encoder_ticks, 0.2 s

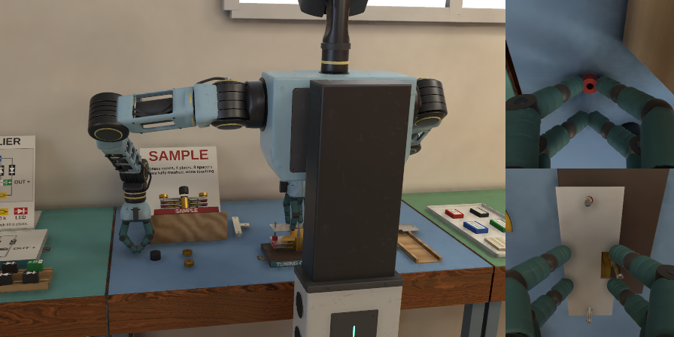R joints 59 19 -93 116 -123 91 97, 288 5 93, 1 0 -100, -100 -1 -1, 34, tips 18 -24 131, 19 26 131, -19 25 131, -19 -25 131. L joints 69 79 -108 94 -96 57 -72, 357 451 17, -9 0 -100, 0 -100 0, 10, tips 19 13 131, 19 -13 131, -19 -7 128, -19 5 128. Torso joints 758. Base. Camera -1187 434 666, 95 -19 -26, -19 -98 2
2718,2270,988,3366,652,3080,3147,34,18,-24,131,19,26,131,-19,25,131,-19,-25,131,2831,2945,822,3117,951,2692,1225,10,19,13,131,19,-13,131,-19,-7,128,-19,5,128,758,0,0,2048

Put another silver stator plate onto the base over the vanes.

2718,2273,989,3366,653,3078,3143,19,18,-7,126,19,1,122,-19,1,122,-19,-1,122,2830,2943,822,3114,953,2692,1224,0,19,6,128,19,0,126,-19,-3,126,-19,0,126,758,0,0,2048
